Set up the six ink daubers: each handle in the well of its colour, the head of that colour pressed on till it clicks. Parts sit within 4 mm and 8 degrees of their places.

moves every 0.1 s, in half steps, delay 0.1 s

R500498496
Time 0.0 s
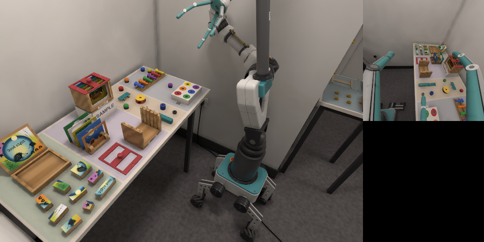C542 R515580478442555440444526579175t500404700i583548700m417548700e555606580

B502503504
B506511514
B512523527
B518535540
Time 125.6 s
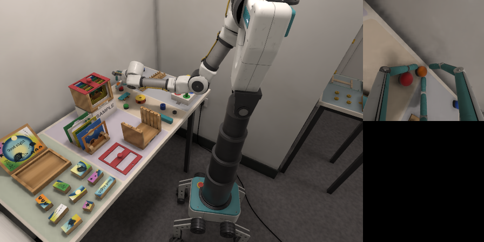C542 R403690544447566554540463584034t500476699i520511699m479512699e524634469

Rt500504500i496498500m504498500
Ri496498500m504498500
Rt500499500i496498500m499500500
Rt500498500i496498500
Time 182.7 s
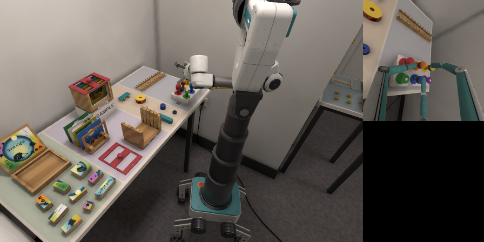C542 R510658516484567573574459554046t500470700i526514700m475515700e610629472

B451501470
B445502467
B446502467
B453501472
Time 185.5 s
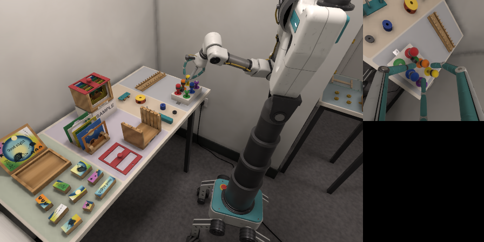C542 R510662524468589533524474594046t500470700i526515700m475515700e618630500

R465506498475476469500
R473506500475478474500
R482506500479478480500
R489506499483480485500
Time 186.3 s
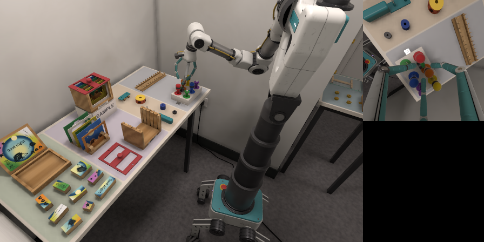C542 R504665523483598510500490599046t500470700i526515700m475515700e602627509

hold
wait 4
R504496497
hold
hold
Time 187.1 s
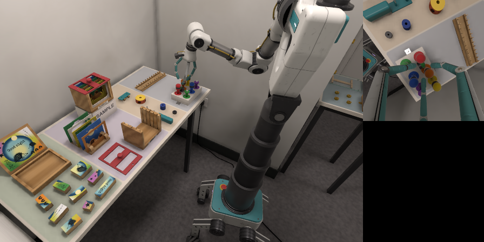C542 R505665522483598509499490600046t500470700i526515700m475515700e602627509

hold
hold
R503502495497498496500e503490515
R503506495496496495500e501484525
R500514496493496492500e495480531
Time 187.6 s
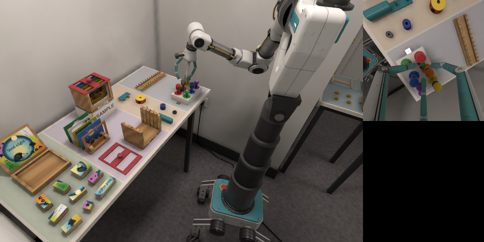C542 R505665522484598508498491600046t500470700i526515700m475515700e602626510

R499520497492498489500e489480530
R498526499491500486500e481480528
R498528499492500485500e479480528
R497530501492500485500e477480527
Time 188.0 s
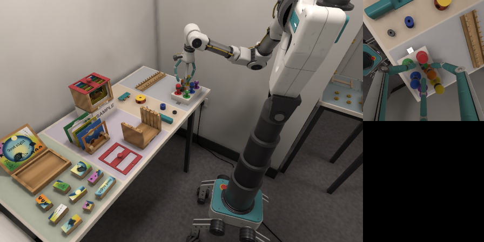C542 R505669522490599504497495600046t500470700i526515700m475515700e600624514

R498530499494500486500e478480525
R498528499493500487500e482482522
R498528499494500490500e485482521
R500526500495500493500e490484520
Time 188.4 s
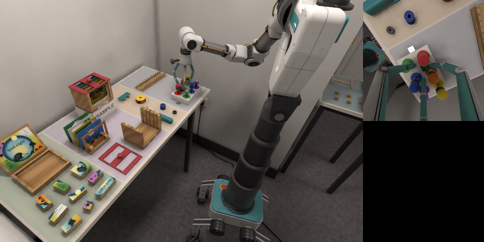C542 R505674522498600501496499600046t500470700i526515700m475515700e596621517

R501524498e495484518
R501522498499500497500e498490513
R501518498
R502514496
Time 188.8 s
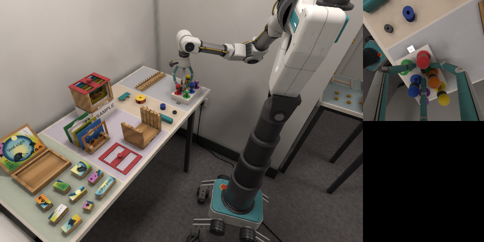C542 R505679522502600499497501600046t500470700i526515700m475515700e595618520

R501508498
R502504496
hold
hold
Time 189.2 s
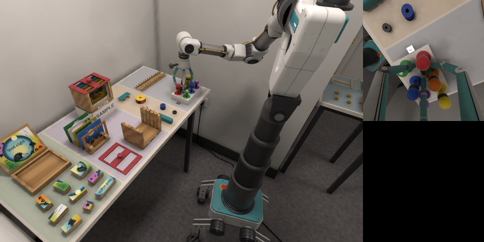C542 R505680522501600499496501600046t500470700i526515700m475515700e595619520

hold
R501498498i492496500
Ri493496500
Ri493496500
Ri493496500
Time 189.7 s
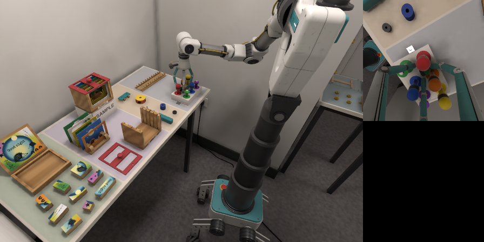C542 R505680522501600499497501600042t500470700i519511700m475515700e595619520

hold
hold
hold
hold
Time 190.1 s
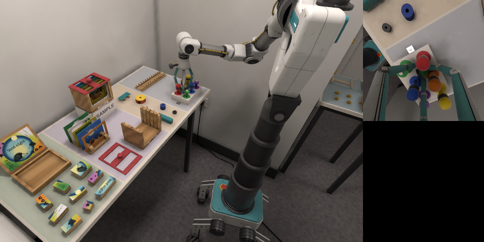C542 R505680522501600499496501600037t500470700i513508700m475515700e595619520

hold
Rt500504502i494497500m505497502
hold
Rt500506501m505496501
Rt500509500m508495500
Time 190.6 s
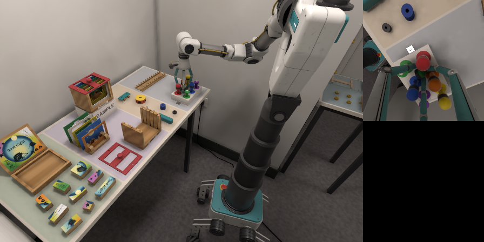C542 R505680522501600499496501600027t500475702i508505700m479512702e595619520

Rt500509499m508495499
Rt500509499m509495499
Rt500510498i498498499m509494498
Ri497497498m508493498
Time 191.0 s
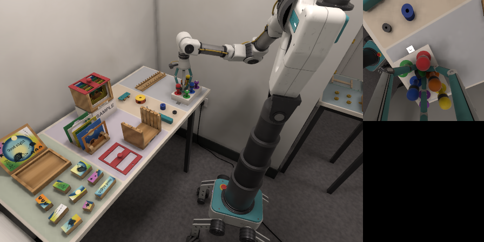C542 R505680522501600499496501600023t500479702i509506700m482513702e595619520

Ri496496498m507492498
Rt500508499i495495497m507491498
Ri494494497
hold
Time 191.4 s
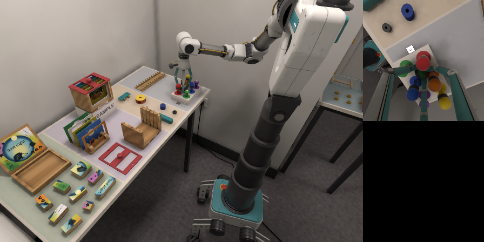C542 R505680522501600499497501600022t500479702i508505699m481513703e595619520

hold
R502494496
R502490496
R501484498
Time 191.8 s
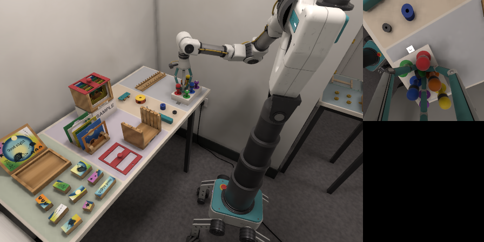C542 R505680522502600499496501600022t500479703i508504699m481512703e595619520

R501476498
R501468498503500504500
R502462496505500507500
R505458494507500513500
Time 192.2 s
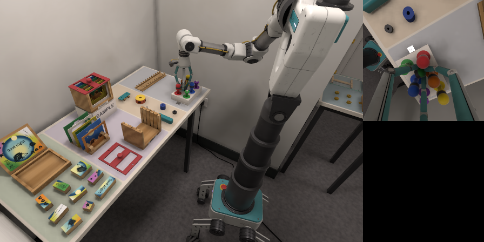C542 R505676522500600500496500600022t500479703i508504699m481512703e595618521

R507454495508500515500
R507450495511500519500
R507450495512500520500
R508450493515500523500
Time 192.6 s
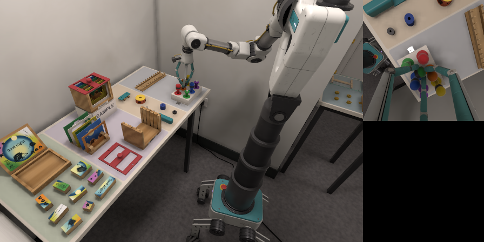C542 R505669522490599505497495600022t500479703i508504699m481512703e601617522

R508450493515500523500
R501454494517502524500
R490458497518506523500
R467470499522512523500
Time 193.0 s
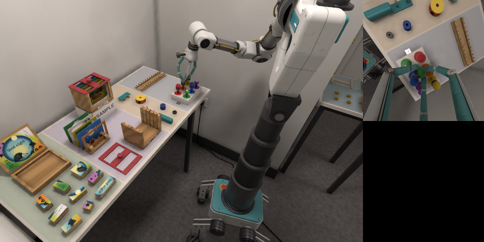C542 R504661522477596514499486599022t500479703i508504699m481512703e608617522

R445484503526516524500
R421502505530518524500e460524473
R404516507532520525500e448528466
R395530507533518528500e447532459
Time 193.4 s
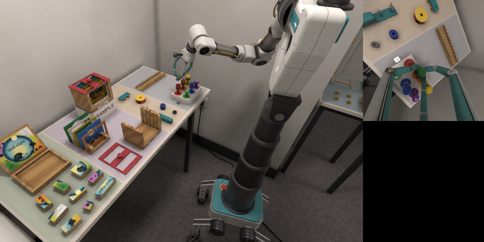C542 R493660524467589531511472595022t500479703i508504699m481512703e602621517

R392542505531518532500e453536451
R393554503530514538500e465536446
R397564503526512541500e473534443
R404572503525508544500e482532443
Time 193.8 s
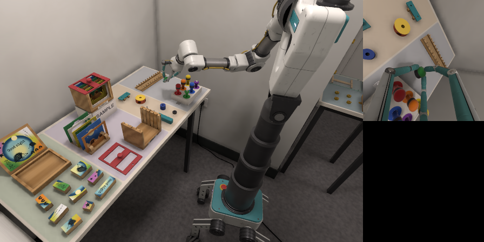C542 R474667527456576548527460588022t500479703i508504699m481512703e594627509

R414574501523508543500e484530444
R431572498520506540500
R445568497517504536500
R464560495515504528500
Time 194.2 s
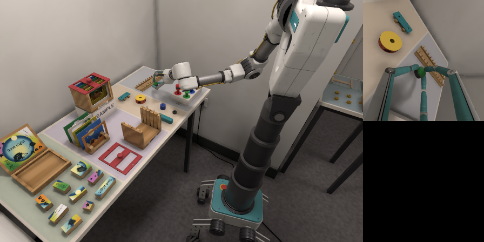C542 R461678528443558558540458581022t500479703i508504699m481512703e591631499

R479550496511504522500
R489536495508502515500
R496524498506502510500
R499512497504500506500
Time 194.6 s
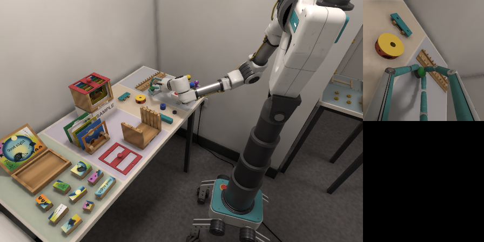C542 R457684528439549562545458578022t500479703i508504699m481512703e589633494

R501504498
R501500498501500503500
hold
hold
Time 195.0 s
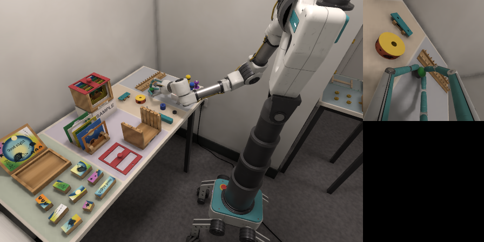C542 R457685528438547563546458578022t500479703i508504699m481512703e589634494

hold
R503498499
R503504499504500505500
R504508497507500508500
R502512496
R502512496504500506500
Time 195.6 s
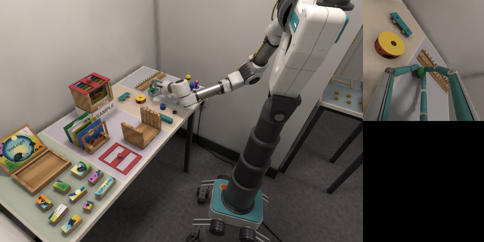C542 R457686528437544564547457577022t500479703i508504699m481512703e590634493

R502510496
R502508496
R502506496
R501506498
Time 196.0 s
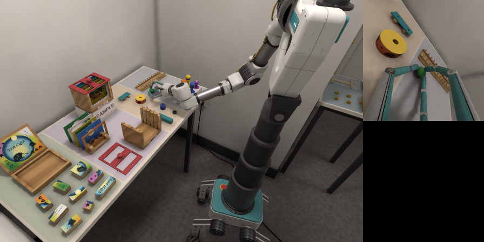C542 R457688528436543564548458577022t500479703i508504699m481512703e590634492

hold
hold
Ri500500501
hold
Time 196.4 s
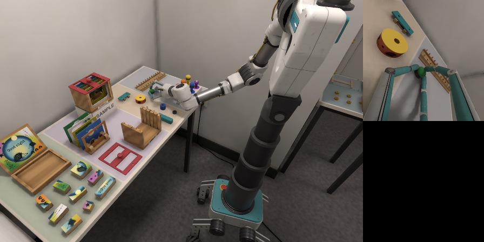C542 R457689528436542564548457577022t500479703i508504699m481512703e589634492

Ri499500501
Ri497498499
Rt500504499i498499499m503495499
Rt500499500i500499500m500499500
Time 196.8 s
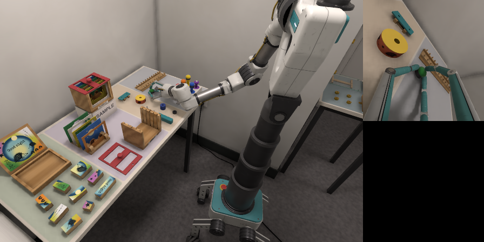C542 R457689528436542564548457577023t500480703i509506700m482513703e589634492

Ri501500500m499500500
Rt500498500i502501500m498501500
Rt500498500i502502500m498501500
Rt500497500i503502500m497501500
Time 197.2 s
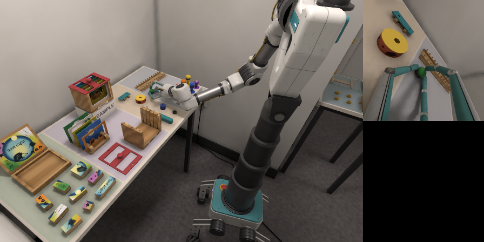C542 R457689528436543564548457577027t500478703i510506700m480514703e589634492

Rt500496498i508505499m496501498
Rt500494497i512506499m494502497
Rt500493497i513507499m493502497
Rt500496499m497500499
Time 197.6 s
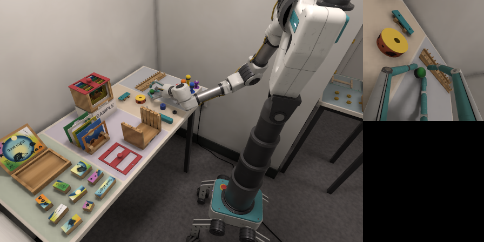C542 R457689528436543564548458577041t500472700i520512700m475516701e589634492

hold
Rm501499500
R502496496
R502494496
R505488494
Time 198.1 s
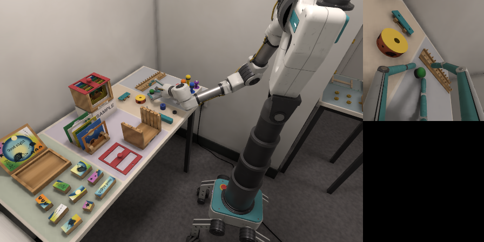C542 R457689528436543564548457577049t500469700i526515699m473516700e589634492

R508482493
R510476489e511498510
R514470487
R512470486
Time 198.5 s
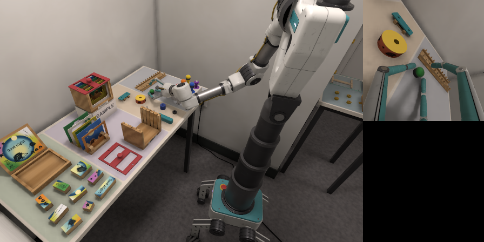C542 R458686526436543564548458577049t500469700i526515699m473516700e591634493

R511474488
R506482492
hold
hold
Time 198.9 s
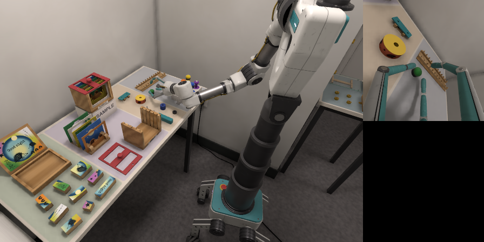C542 R460683525436543564548458577049t500469700i526515699m473516700e593634493

hold
R501492498497500496500t500504499i498499500m503498499
R501490498494500490500i496498500m505497499
R501486498489500483500t500510497i488493497m513492496
R503484499486498479500t500501500i499499500m501499500
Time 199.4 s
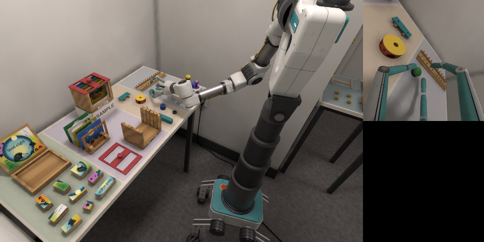C542 R460682525437546563547458577041t500473699i524514699m477513699e592634494

R504474497484496478500t500498501
R506468496483494480500m494504502
R503480499482494482500
R498500504484494483500e486486527
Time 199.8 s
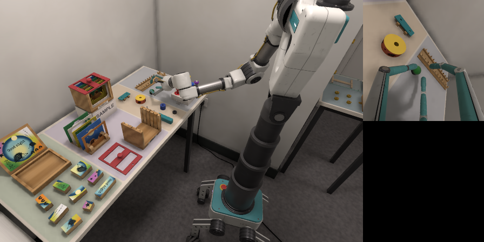C542 R461680525442558557540460582041t500473699i523513699m477513699e592633496

R495516506489496487500
R495520506493498492500
R496516503496498495500
R497508501
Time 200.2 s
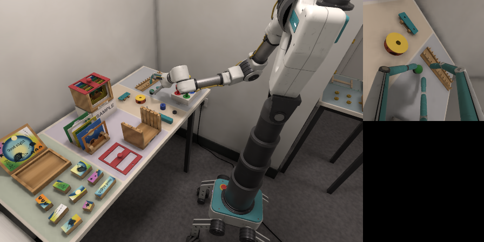C542 R460682526445565552536462585041t500473699i523513699m477514699e590632498

hold
hold
hold
hold
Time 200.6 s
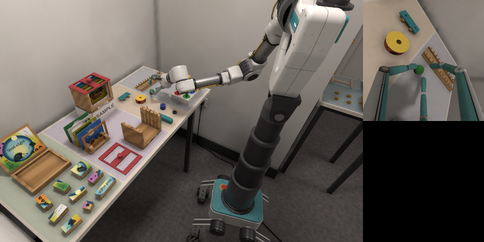C542 R459684526445566551535463586041t500473699i523513699m477514699e589631499

R497506501
R493516505500502500500
R489524508
R491528509
R492522507
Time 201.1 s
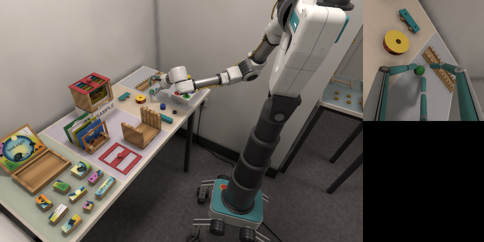C542 R458687527446566551536463586041t500473699i523513699m477514699e587632497

R495518504
R496508503
hold
hold
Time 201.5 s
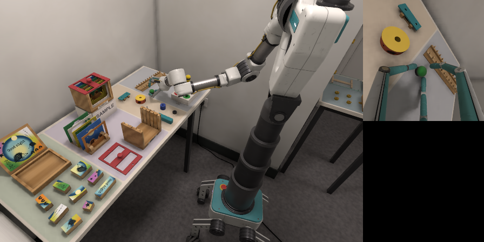C542 R457690528446566552536463586041t500473699i523513699m477514699e586632497

hold
Rt500502500i498499500m502499500
Rt500505500i496498500m504498500
hold
Rt500505500i496498500m504498500
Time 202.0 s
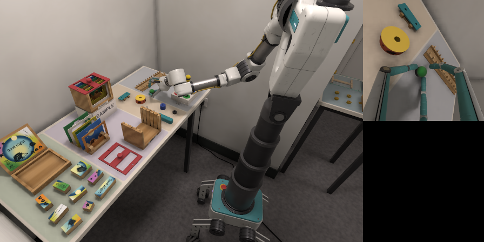C542 R457690528446566551536463586034t500477699i520512699m480512699e586632497

Rt500505500i496498500m504497500
Rt500500501m500499500
Rt500499500i497498500
Ri497498501
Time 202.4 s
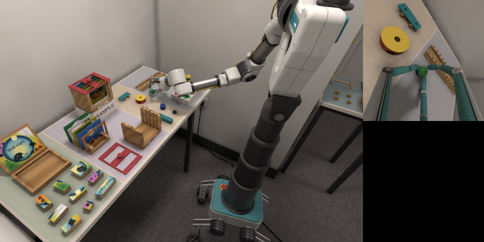C542 R457690528446566551536463586030t500478700i516510699m480512700e586632497

Ri497498500
Ri496498500
Ri495497500
hold
Rt500504499i497498499m504498499
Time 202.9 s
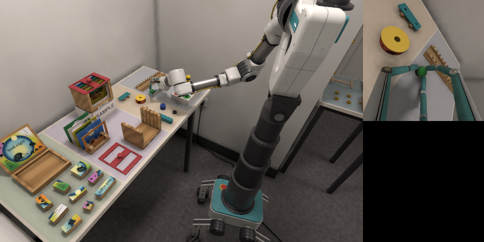C542 R457690528446566551536463586027t500477700i512507700m480512700e586632497

Rt500509498i492495496m510494497
Rt500513496i486492494m516491495
Rt500514496i483490493m518489494
R502494496t500514495i483490492m518488493
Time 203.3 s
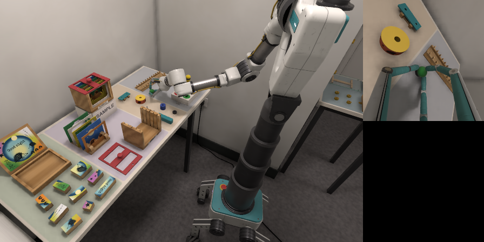C542 R457690528446566551536463586024t500480699i511507699m482512699e586632497

R508474493t500513496e507496513
R517450489501500498500e515494519
R537422481e533494524
R558404474502500496500e546494524
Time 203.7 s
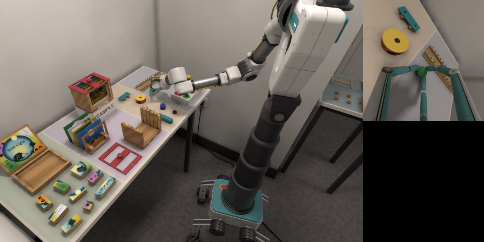C542 R459684527446566552536462586023t500480699i510506699m482511699e588631499

R581398465502502496500e561494520
R595400459503502495500t500514496i483490493m519487493e567494519
R607410454t500516495i480489491m522486491e576494514
R614420453t500518494i478487490m524484490e582494511
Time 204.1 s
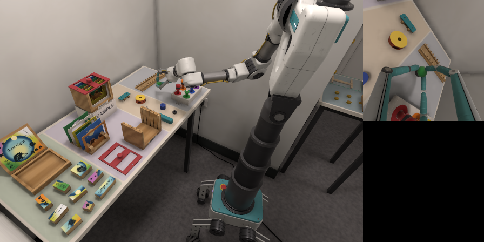C542 R473668521448567552535461585023t500480699i510506699m482511699e599631502

R623438453t500519494i477486489m526484489e597490507
R631456455e608486504
R633480456502502501500e619478500
R627498459501502503500e623472498
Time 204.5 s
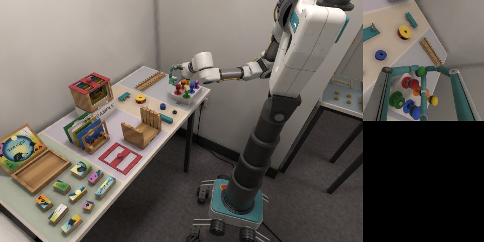C542 R494660514448567552535461585023t500480699i510506699m482511699e616629503

R608516465500502504500e612470497
R586528472t500516495i480489491m521485491e594472497
R557534480t500513496i484491493m517487493
R534532486
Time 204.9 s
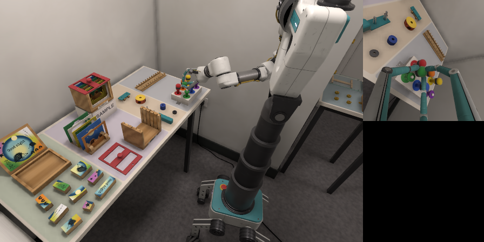C542 R509664510447566553536462585023t500480699i510506699m482511699e631625502

R515522492
R506514496m518488493
hold
hold
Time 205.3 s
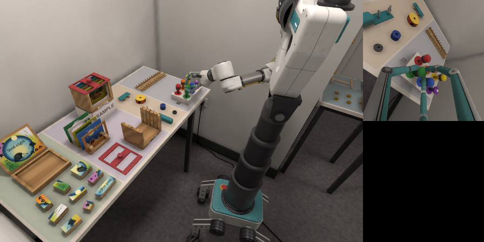C542 R511667509447566553537462585023t500480699i510506699m481511699e634624501

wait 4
R499498497
hold
hold
R496498498
R496500498
R496502498499500502500
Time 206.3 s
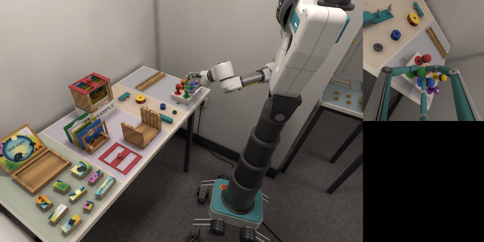C542 R511667509447566553537462585023t500480699i510506699m481511699e633624501

R498504499
R498506499
R499506497
R499506497
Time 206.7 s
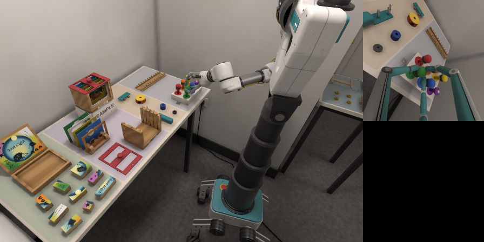C542 R510668509447566553537462585023t500480699i510506699m481511699e634624501

R501508498
R501508498
R501508498
R501508498t500514496i480490492m519485492
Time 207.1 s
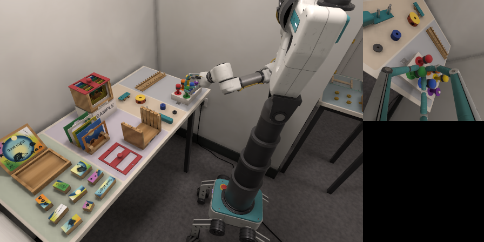C542 R510669509446566553537462585023t500480699i511506699m483512699e634625500

Rt500516495i476488490m520482491
Rt500518494i473487488m522480490
R501498498m521480490
Ri473488488
